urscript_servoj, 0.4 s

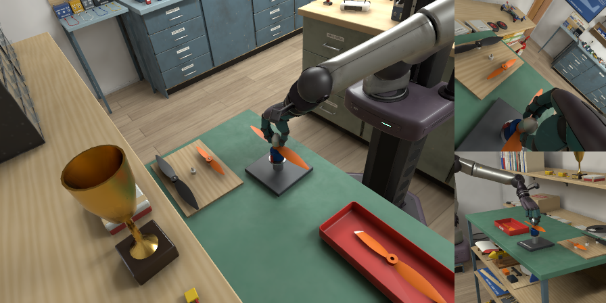R joints -65 45 -76 103 10 55 75, 500 -20 131, 1 1 -100, 14 -99 -1, 20, tips 14 29 124, 24 63 125, 6 64 126, -10 42 56, -22 42 51. Torso joints 650. Camera 905 517 711, -31 -68 -67, -83 53 -15
servoj([-1.1312, 0.7911, -1.3319, 1.7924, 0.1720, 0.9679, 1.3020])
rq_move(203)
set_thumb([0.014, 0.029, 0.124])
set_index([0.024, 0.063, 0.125])
set_middle([0.006, 0.064, 0.126])
set_ring([-0.010, 0.042, 0.056])
set_little([-0.022, 0.042, 0.051])
set_torso([0.650])

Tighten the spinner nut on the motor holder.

servoj([-0.8745, 1.0209, -1.3271, 1.4488, 0.3633, 1.6005, 1.8405])
rq_move(208)
set_thumb([0.014, 0.028, 0.124])
set_index([0.024, 0.064, 0.125])
set_middle([0.006, 0.065, 0.126])
set_little([-0.021, 0.041, 0.051])
